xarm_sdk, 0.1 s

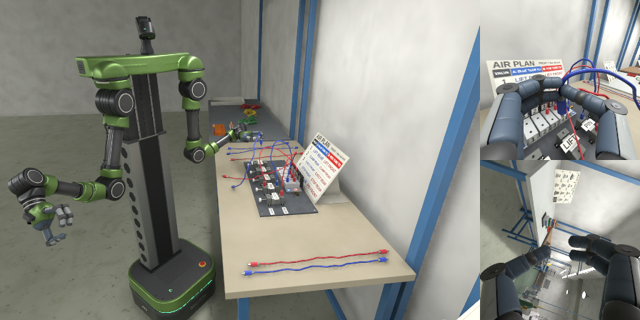R 403 -611 282, 97 18 -16, 8 42 91, 24, tips 0 -21 130, 12 20 130, -12 20 131. L 369 483 277, 99 9 13, 9 -100 -2, 0, tips 0 9 129, 12 -6 130, -12 -7 131. Base. Camera 1221 -803 804, -57 72 -40, 78 62 0
right.set_servo_cartesian([402.9, -611.3, 281.7, 100.3, 22.9, 104.6])
right.set_gripper_position(161)
right.move_thumb(0.0, -21.2, 129.7)
right.move_index(11.5, 19.8, 130.5)
right.move_middle(-11.5, 19.9, 130.7)
left.set_servo_cartesian([368.6, 483.3, 276.6, -9.6, -82.6, -165.2])
left.set_gripper_position(0)
left.move_thumb(0.0, 9.2, 128.8)
left.move_index(11.5, -5.8, 129.8)
left.move_middle(-11.5, -7.5, 130.7)
base.move(0.0, 0.0, 0.0)

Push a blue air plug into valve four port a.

right.set_servo_cartesian([402.8, -611.2, 281.8, 100.3, 22.9, 104.5])
right.set_gripper_position(163)
right.move_thumb(0.0, -21.5, 129.1)
right.move_index(11.5, 19.9, 130.4)
right.move_middle(-11.5, 20.3, 130.4)
left.set_servo_cartesian([385.0, 508.4, 218.3, -33.4, -85.7, -138.8])
left.set_gripper_position(2)
left.move_thumb(0.0, 2.8, 124.6)
left.move_index(11.5, -1.5, 127.4)
left.move_middle(-11.5, -2.3, 128.2)
base.move(-0.1, 0.0, 0.0)
